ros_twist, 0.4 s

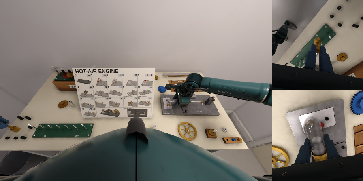R 457 -237 72, 18 4 -98, 98 -3 18, 30. L 262 510 209, 0 0 -100, 87 49 0, 9. Base. Head 0 50. Camera 106 0 594, 64 0 -77, 0 -100 0

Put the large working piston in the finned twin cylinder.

right_twist: {linear: {x: -0.003, y: -0.005, z: -0.002}, angular: {x: 0.00, y: 0.00, z: 0.00}}
right_gripper: {position: 0.000}
left_twist: {linear: {x: 0.000, y: 0.000, z: 0.000}, angular: {x: 0.00, y: 0.00, z: 0.00}}
left_gripper: {position: 0.000}
cmd_vel: {linear: {x: 0.000, y: 0.000}, angular: {z: 0.000}}
head: {pan: 0.00, tilt: 0.00}
